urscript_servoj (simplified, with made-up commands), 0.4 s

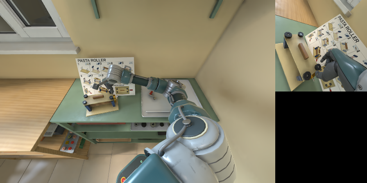R joints 45 47 -45 113 40 -82 42, 555 -164 136, -1 -2 -100, 100 9 -1, 21, tips 15 22 125, 14 73 124, 6 44 74, -10 41 66, -22 39 60. Torso joints 723. Base. Head -39 50. Camera 113 -52 620, 50 -40 -77, -63 -78 0
servoj([0.7826, 0.8249, -0.7849, 1.9729, 0.6933, -1.4281, 0.7356])
rq_move(199)
set_thumb([0.015, 0.022, 0.125])
set_index([0.014, 0.073, 0.124])
set_middle([0.006, 0.044, 0.074])
set_ring([-0.010, 0.041, 0.066])
set_little([-0.022, 0.039, 0.060])
set_torso([0.723])
set_base([0.000, 0.000, 0.0000])
set_head([-0.6801, 0.8743])

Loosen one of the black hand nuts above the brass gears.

servoj([0.7735, 0.8203, -0.8140, 1.9743, 0.6373, -1.4362, 0.8135])
rq_move(198)
set_index([0.013, 0.073, 0.124])
set_ring([-0.010, 0.041, 0.067])
set_little([-0.021, 0.039, 0.060])
set_base([0.000, 0.000, -0.0004])
